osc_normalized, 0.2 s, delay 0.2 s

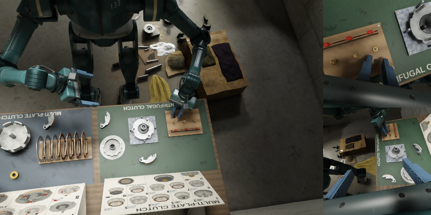R 425 -50 1107, -8 74 -67, 99 12 2, 110. L 463 307 868, 37 -22 -90, -50 -87 1, 22. Base. Camera 870 35 2036, -35 17 -92, 13 98 13

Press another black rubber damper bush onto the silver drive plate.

[0.000, 0.000, 0.000, 0.000, 0.000, 0.000, -1.00, 0.011, -0.009, -0.039, 0.000, 0.000, 0.000, 0.59, 0.000, 0.000, 0.000]
